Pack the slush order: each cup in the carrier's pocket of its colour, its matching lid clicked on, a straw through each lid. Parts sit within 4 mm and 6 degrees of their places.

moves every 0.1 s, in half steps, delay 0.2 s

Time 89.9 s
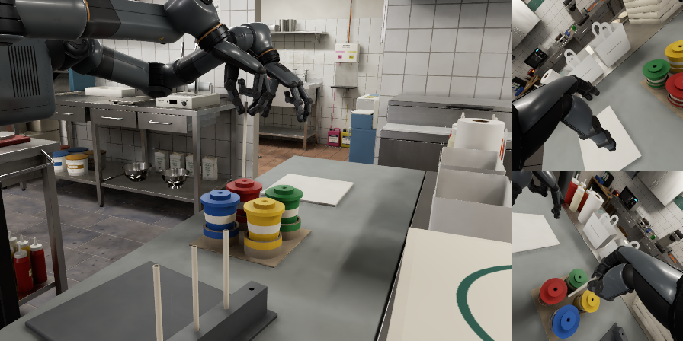C515 R494528471500600499600500506004t525540622i525559623m506563623r487540563e411488401 L519538529500600500413500550092t517508623i529399625m506399625r487460566e425522582

R499498516
hold
hold
hold
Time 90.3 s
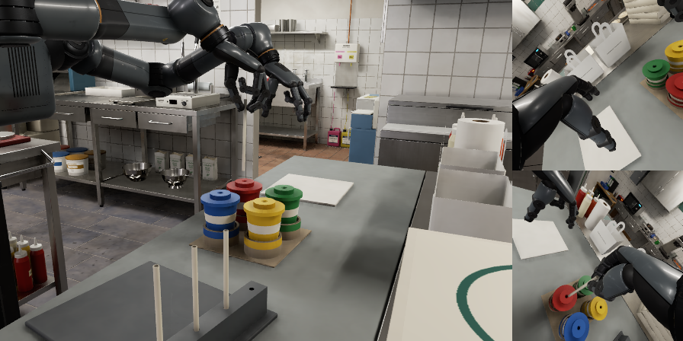C515 R494527482500600500599500510004t525540622i525559623m506563623r487540563e413488407 L519538529500600500413500550092t517508623i529399625m506399625r487460566e425522582

hold
R501510501
R504520501
R504524501
R501522501
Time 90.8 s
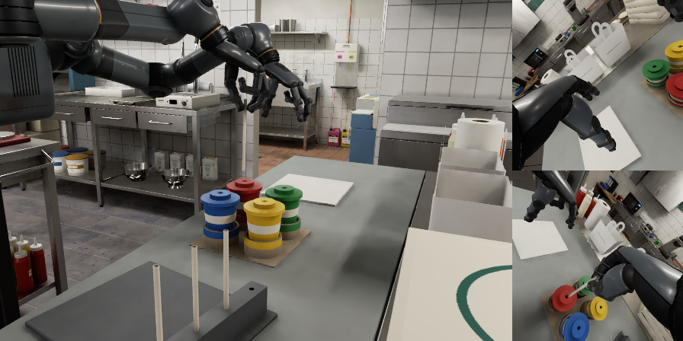C515 R494528482500600500599500510004t525540622i525559623m506563623r487540563e413489407 L519538529500600500413500550092t517508623i529399625m506399625r487460566e425522582

R500520500
R500516500
R499518501
R497522500
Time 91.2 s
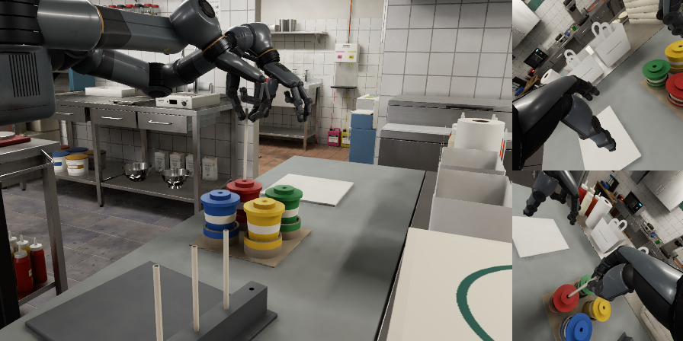C515 R495533482500600500599500510004t525540622i525559623m506563623r487540563e413491407 L519538529500600500413500550092t517508623i529399625m506399625r487460566e425522582

R497528497e501510493
R498534496501500499500e500510492
R497542497503500497500
R494552497
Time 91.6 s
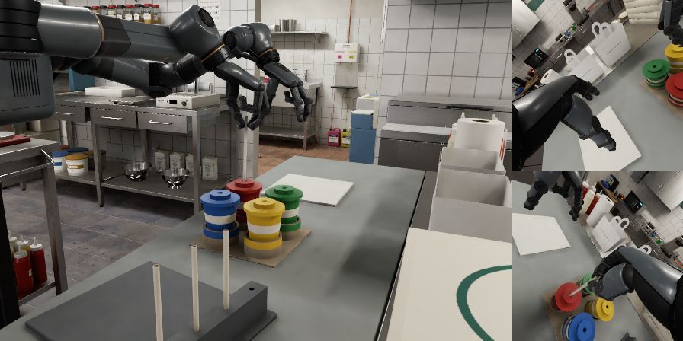C515 R494538482500600500599500510004t525540622i525559623m506563623r487540563e413493407 L519538529500600500413500550092t517508623i529399625m506399625r487460566e425522582

R496558499
R499562499
R500556500
R500546500
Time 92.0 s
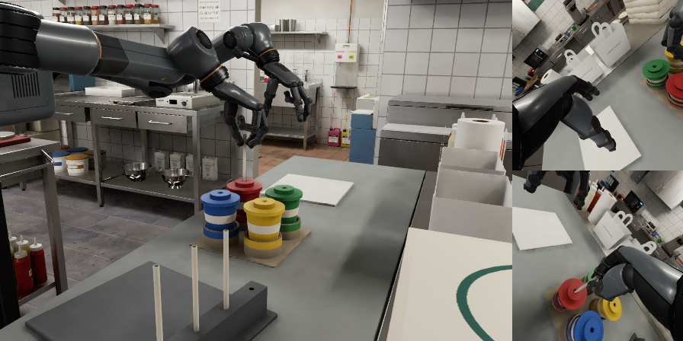C515 R494549482502600501599498510004t525540622i525559623m506563623r487540563e412498405 L519538529500600500413500550092t517508623i529399625m506399625r487460566e425522582

R500532500
R500518500
R499508499
hold
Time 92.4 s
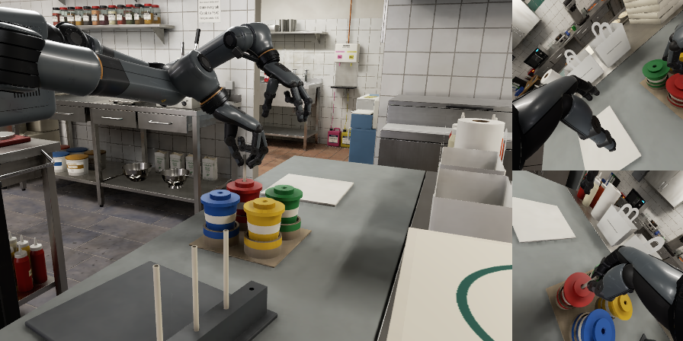C515 R494559482502600501599498510004t525540622i525559623m506563623r487540563e412504406 L519538529500600500413500550092t517508623i529399625m506399625r487460566e425522582

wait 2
Rt501503499i500497499
Rt500499500i500499500
Ri500501500m500501500
R500498500t500499500i500502500m500502500
Rt500498500i500503500m500503500
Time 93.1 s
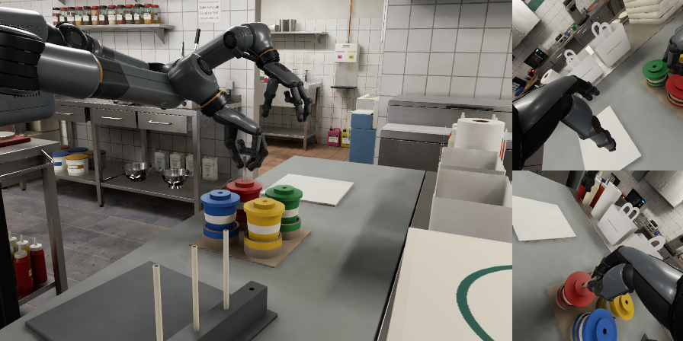C515 R494560481502600501599498510006t525539623i525559623m506563623r487540563e412504406 L519538529500600500413500550092t517508623i529399625m506399625r487460566e425522582

R500496500t500497500i500503500m500504500
R499484501t499495500i500503500e500482497
R500470497t496492501i500503501m500501501r500500502e500478494
R499462477500502500500t494492501r500500503
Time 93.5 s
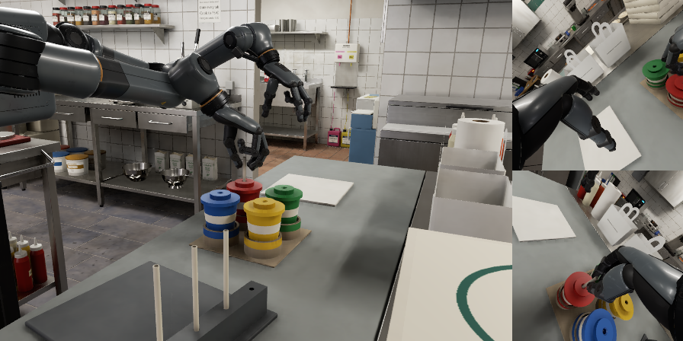C515 R494559482502600501599498510012t525537623i525563623m506567623r487540563e412504406 L519538529500600500413500550092t517508623i529399625m506399625r487460566e425522582

R497464455500504500500t495494501i500502501
R497476425500510500500t496496500i500502501
R494490401500514500500r500500501
R494494387500518500500e468490431
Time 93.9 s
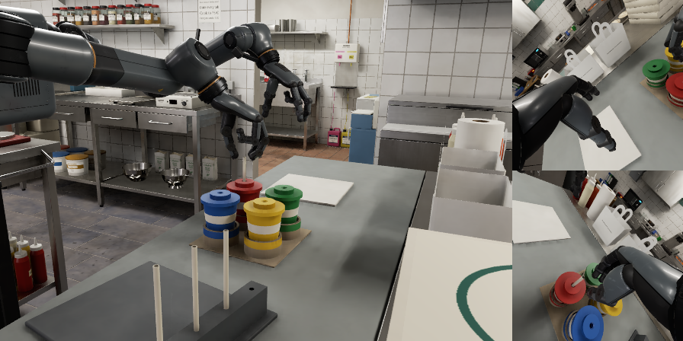C515 R494552477502600501600498509021t519529624i525565624m506567624r487540566e411500402 L519538529500600500413500550092t517508623i529399625m506399625r487460566e425521582

R494494390500518503500 Le499498501
R495492391500516503500
R494492390499516501500
R492496389499516501500
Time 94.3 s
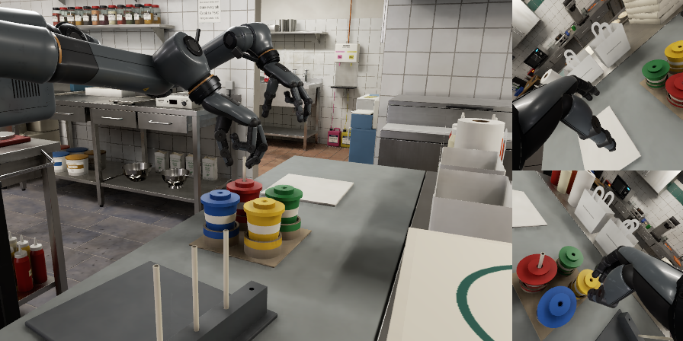C515 R493550454502600501600498497024t517527623i525567625m506567624r487540567e404498388 L519538529500600500414500550092t517508623i529399625m506399625r487460566e425522582

R494494387499518501500
R495494388499518501500
R495494388500516500500
R495494391500516500500e461488465
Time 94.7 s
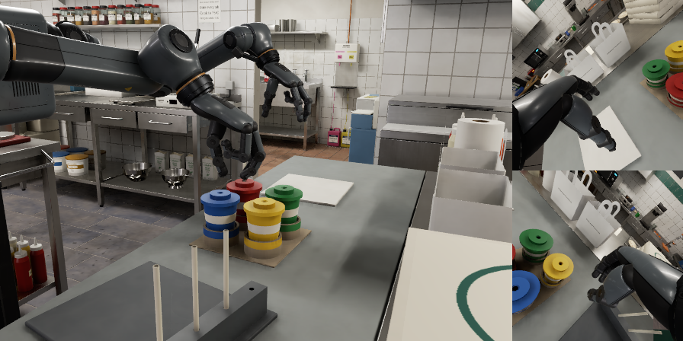C515 R491549427501600500598499483024t517527623i525567625m506567624r487540567e395497376 L519538529500600500414500550092t517508623i529399625m506399625r487460566e425521582

R494494390499518501500e466484469
R494492390499518501500e466486472
R494494393499516501500
R494494401500514500500
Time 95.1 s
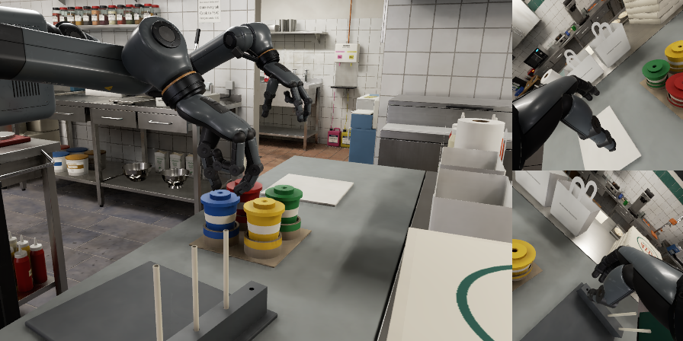C515 R490547403501600500595500470024t517527623i525567625m506567624r487540567e386495368 L519538529500600500414500550092t517508623i529399625m506399625r487460566e425521582

R496494414500512500500
R496496438500510500500
R498498460499508501500
R499500483
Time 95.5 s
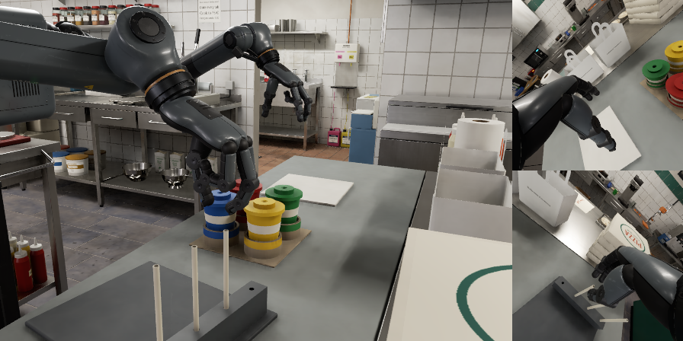C515 R490546383500600500592500461024t517527623i525567625m506567624r487540567e380494364 L519538529500600500414500550092t517508623i529399625m506399625r487460566e425521582

R501498496
hold
hold
R501516501
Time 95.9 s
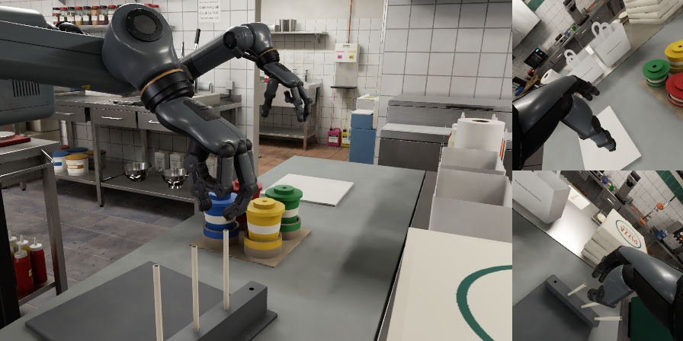C515 R490546379500600500591500458024t517527623i525567625m506567624r487540567e379494364 L519538529500600500413500550092t517508623i529399625m506399625r487460566e425521582

R504532501
R503548500
R501552499e503520503
R500546500e503516503
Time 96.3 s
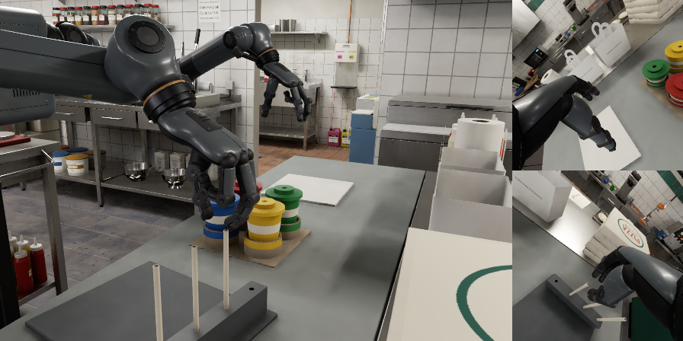C515 R490550380500600500591500459024t517527623i525567625m506567624r487540567e379496364 L519538529500600500413500550092t517508623i529399625m506399625r487460566e425521582

R499530501e501510501
R497516500e500506500
Re496500499
hold
